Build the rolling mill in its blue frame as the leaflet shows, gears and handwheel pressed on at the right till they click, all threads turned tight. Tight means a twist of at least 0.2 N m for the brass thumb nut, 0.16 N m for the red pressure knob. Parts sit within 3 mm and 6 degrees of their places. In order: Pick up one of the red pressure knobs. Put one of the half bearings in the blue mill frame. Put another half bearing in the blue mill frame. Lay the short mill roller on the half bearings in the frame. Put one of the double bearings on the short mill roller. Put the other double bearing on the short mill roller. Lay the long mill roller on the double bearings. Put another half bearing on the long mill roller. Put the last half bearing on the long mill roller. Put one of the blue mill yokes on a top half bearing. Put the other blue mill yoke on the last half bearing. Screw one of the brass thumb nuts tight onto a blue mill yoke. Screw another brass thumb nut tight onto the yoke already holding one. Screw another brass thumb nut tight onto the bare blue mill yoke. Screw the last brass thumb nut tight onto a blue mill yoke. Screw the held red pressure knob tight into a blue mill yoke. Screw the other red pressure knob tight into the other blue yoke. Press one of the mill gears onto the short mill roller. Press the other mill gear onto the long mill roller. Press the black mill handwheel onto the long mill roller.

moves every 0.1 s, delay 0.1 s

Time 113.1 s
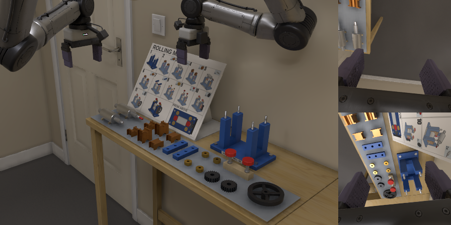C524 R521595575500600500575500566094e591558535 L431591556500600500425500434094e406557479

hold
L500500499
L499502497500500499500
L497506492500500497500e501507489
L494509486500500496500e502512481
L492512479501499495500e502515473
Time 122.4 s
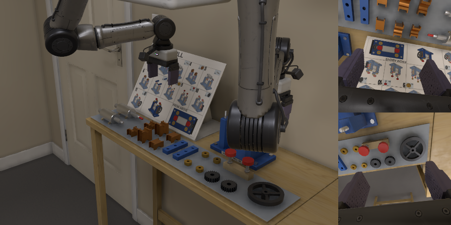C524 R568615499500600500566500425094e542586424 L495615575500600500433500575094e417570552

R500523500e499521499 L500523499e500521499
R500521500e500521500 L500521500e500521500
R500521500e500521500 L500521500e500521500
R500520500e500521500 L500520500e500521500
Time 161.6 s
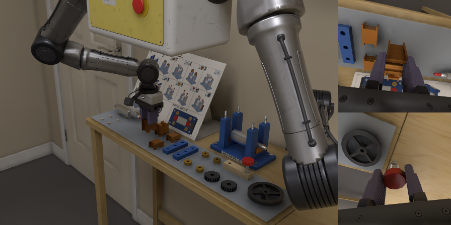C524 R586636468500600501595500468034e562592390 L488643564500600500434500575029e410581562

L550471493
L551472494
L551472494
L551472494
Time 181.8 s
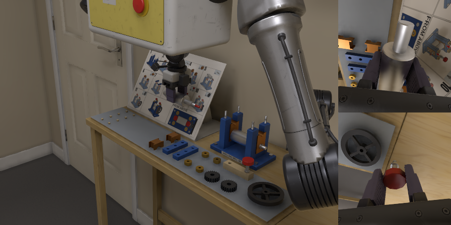C524 R586636468500600500595500468034e562591390 L510633583499600500575501566042e440551605

L546480468e545515498
L545480468e547514496
L545480468e549512493
L545480468e550511490
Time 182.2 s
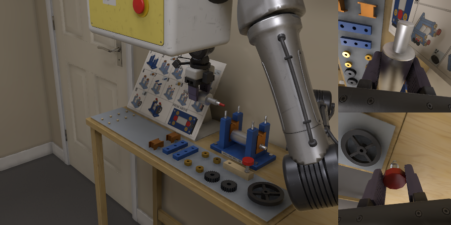C524 R586636468500600500595500468034e562592390 L529626569499600500575501566042e459558605

L546480468e551509488
L546480468e552507485
L546484467e552505482
L543492469e548506479
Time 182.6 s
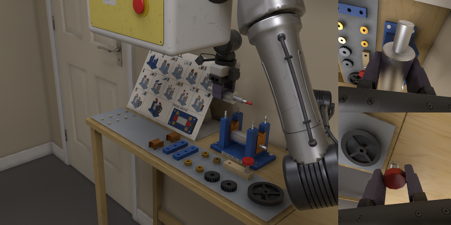C524 R586636468500600500595500468034e562591390 L550618554499600500575501566042e486563597

L531515478e531512479
L517535488e515516481
L505539497e503515486
L500528500500501499500e499511491
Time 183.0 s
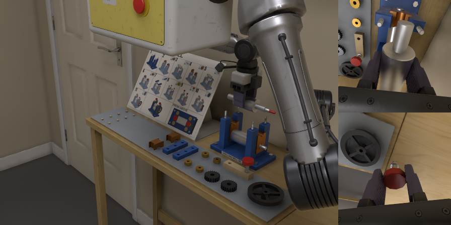C524 R587636468500600500595500468034e562591390 L562625545499600500575501566042e495567590

L500513501e498505496
Le499501500
L500497501
hold
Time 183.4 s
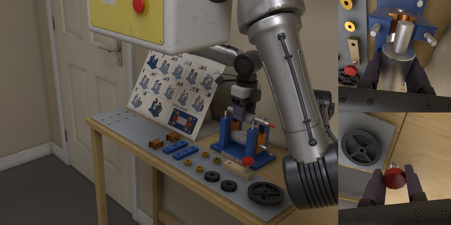C524 R586636468500600501595500468034e562591390 L562633545499600500576500565042e495570588

hold
hold
L501506501
L500514501499499500500
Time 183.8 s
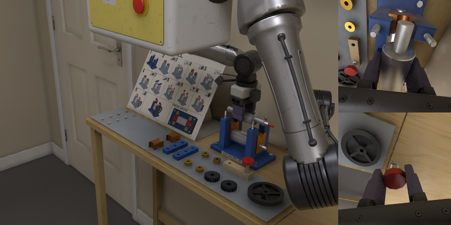C524 R586636468500600501595500468034e562591390 L562634545500600500576500565042e495570588

L500515500
L500510500
L501507501
L501507501
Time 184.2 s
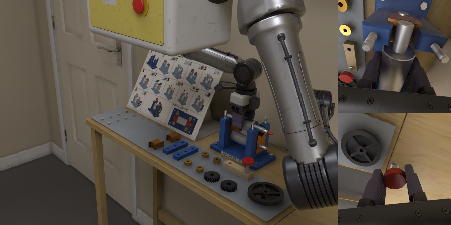C524 R586636468500600501595500468034e562591390 L562641546499600500575501566042e494573586

L500507500
L500506500
L501502500
hold
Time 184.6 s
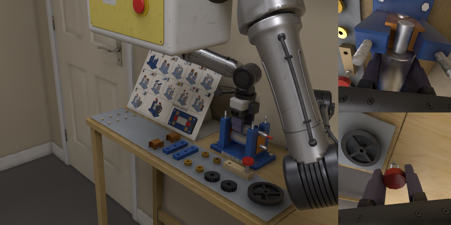C524 R586636468500600501595500468034e562591390 L562644546499600500575501566042e494574584

hold
L500497500
hold
hold
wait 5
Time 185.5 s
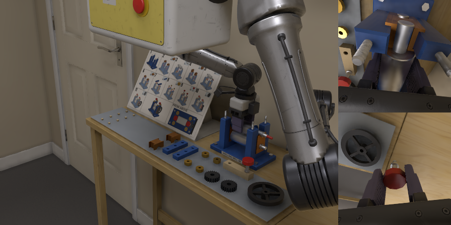C524 R586636468500600501595500468034e562591390 L562644546499600500575501566042e494574584

L500500500500500500511
hold
hold
hold
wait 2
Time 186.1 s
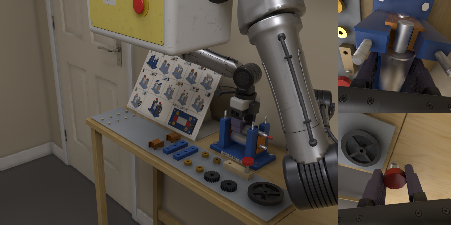C524 R587636468500600501595500468034e562591390 L562644546499600500575501566053e494574584

L500498500
L500489500
L500476500
L500462500
L497454501500498500488
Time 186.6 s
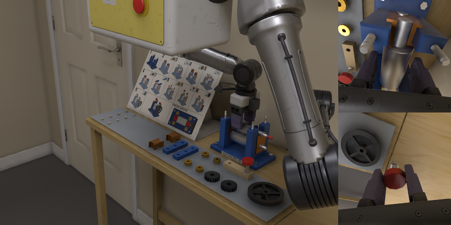C524 R587636468500600501595500468034e562591390 L562639546499600499575501566053e494573586

L484459502500490500500
L469473504500481500500
L456497504500474501500
L451516505500470501500
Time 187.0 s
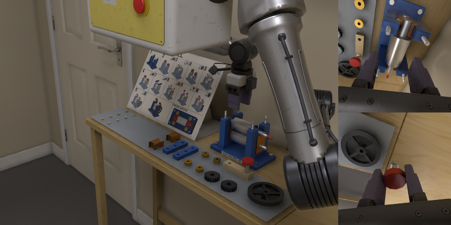C524 R587636468500600501595501468034e562591390 L553622547500600500562500579042e484570593

L449525504500469501500
L450525505500469500500
L450525505500469500500e449507498
L450525505500469500500
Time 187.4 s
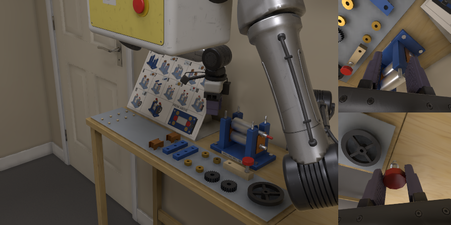C524 R587636468500600501595501468034e562591390 L535631548500600500526500596041e467574593

L451525505500470500500
L451525505500470500500
L450525505501470501500
L451524505501470501500
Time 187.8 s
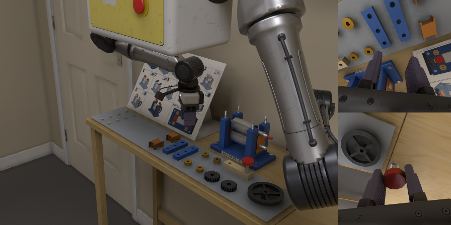C524 R587636468500600501595501468034e562591390 L514642550500600499481501598041e445575590

L452524504500470500500
L456524504500472499500
L469522503500481500500
L484518502500490500500
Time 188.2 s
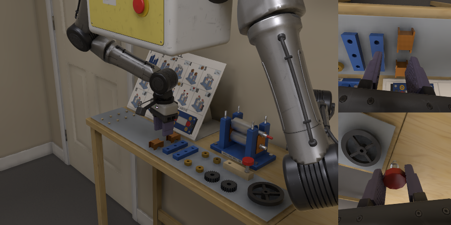C524 R586636468500600501595501468034e562591390 L492653552500600500439500579041e425573585

L495510501
hold
hold
hold
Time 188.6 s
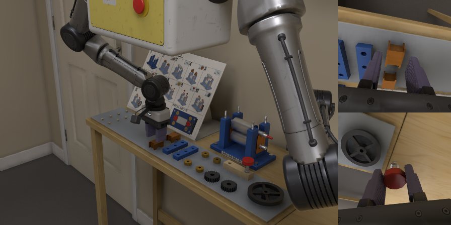C524 R586636468500600501595500468034e562591390 L489657553500600500435500576041e424573584

hold
L500501500
L501508500
L501515500500499500500e506505498
L500512500
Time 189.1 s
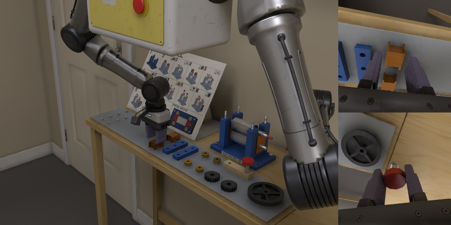C524 R586636468500600501595500468034e562591390 L489659553500600500435500576041e424573584

hold
hold
L500500499
L501500499500500500460
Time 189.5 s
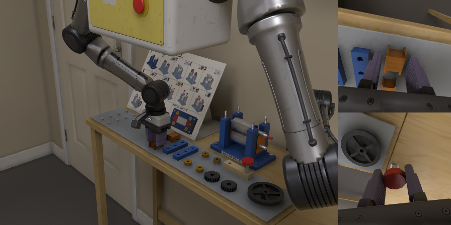C524 R586636468500600501595500468034e562591390 L489661553500600500434500575041e426574584

hold
hold
hold
hold
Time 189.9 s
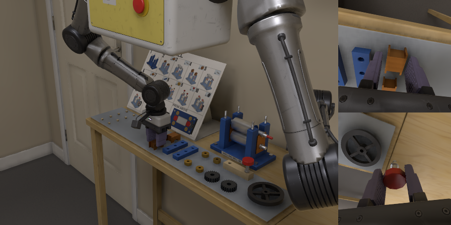C524 R586636468500600501595500468034e562591390 L489661553500600500434500575035e426574584

hold
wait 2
L500498500
L500489500
L502478501
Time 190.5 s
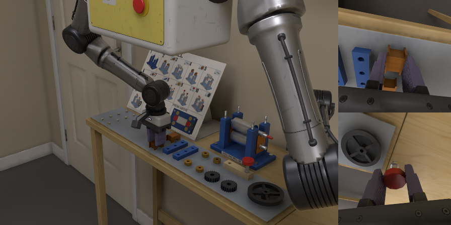C524 R587636468500600501595500468034e562591390 L489661553500600500434500575029e425574584

L513469502
L526465501
L537466501
L542469501
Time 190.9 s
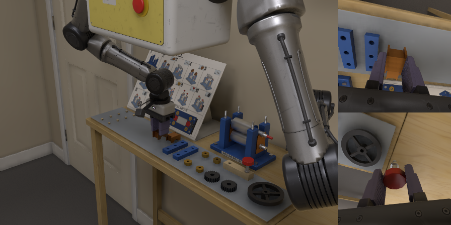C524 R586636468500600501595500468034e562591390 L497647553500600500434500575029e429573587

L544471501
L545471501
L545471501
L545471501e542505505
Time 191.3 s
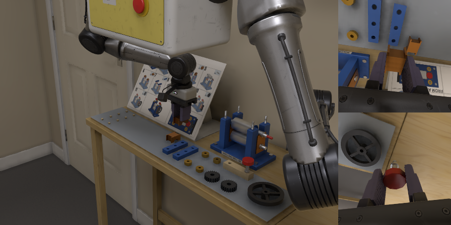C524 R586636468500600501595500468034e562591390 L513637553500600500434500575029e440576588

L544471502
L544471502
L544471501
L544472501
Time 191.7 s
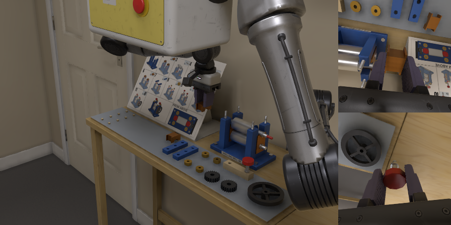C524 R586636468500600501595500468034e562591390 L534623554500600500434500575029e463578589

L545477501
L544488501
L530513501
L513535501
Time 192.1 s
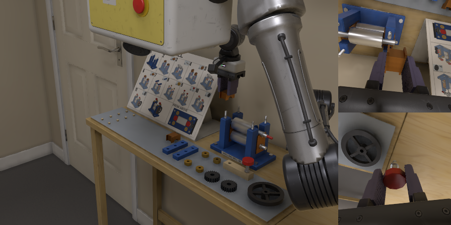C524 R587636468500600501595500468034e562591390 L551615555500600500434500575029e477578588

L501538500
L499527499
L500514500
hold
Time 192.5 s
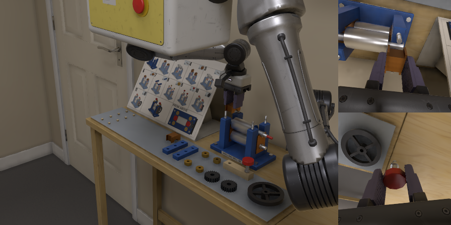C524 R586636468500600501595500468034e562591390 L554628555500600500434500575029e478581584

hold
hold
L500505501
L500510500501500500500
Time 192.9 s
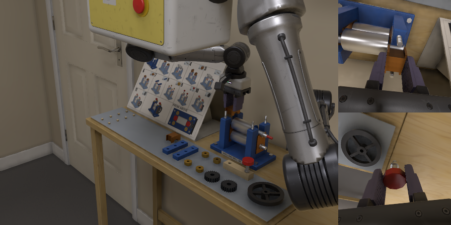C524 R587636468500600501595500468034e562591390 L554630555500600500434500575029e478582584

L500512500
L500511500
L500509500e500500500
L500508500
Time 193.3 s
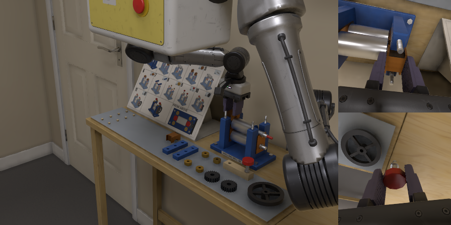C524 R587636468500600501595500468034e562591390 L554635555500600501434499575029e478583582

L500505500
hold
hold
L500500500500500500510
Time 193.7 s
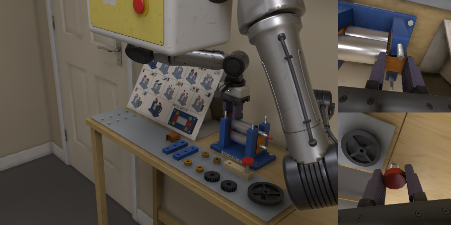C524 R587636468500600501595500468034e562591390 L554637555500600501434499575029e478583582

L500500500500500500508
hold
hold
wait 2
L500498500
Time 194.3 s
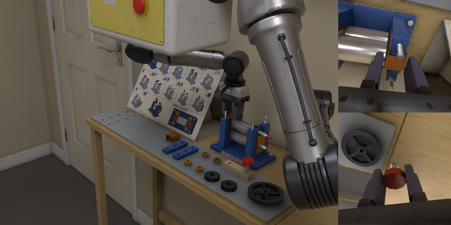C524 R587636468500600501595500468034e562591390 L554637555500600501434499575037e478583582

L500489500
L499479501500500500504
L491471502
L481472504
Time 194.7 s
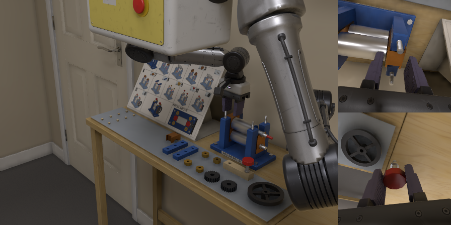C524 R587636468500600501595500468034e562591390 L554632555500600501434499575037e478582583

L468491508
L459512510
L453523510
L453524510
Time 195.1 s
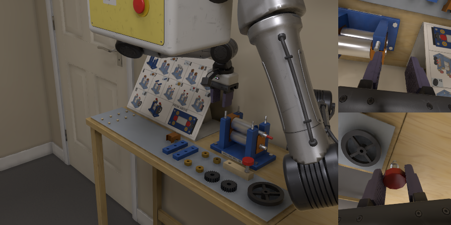C524 R587636468500600501595500468034e562591390 L542628558500600501434499575041e466580588

L454524511e456490506
L454524511499501500500
L454524511
L455524510
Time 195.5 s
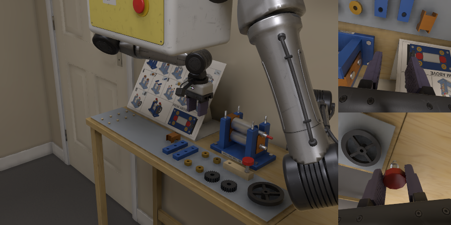C524 R587636468500600501595501468034e562591390 L520639563500600500435500576041e443575590

L462529508
L472534506
L485532503
L495524501
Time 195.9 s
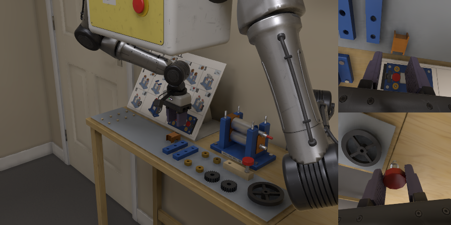C524 R586636468500600501595500468034e562591390 L505652566500600500435500576041e434574588

L500512500
L500504501
hold
hold
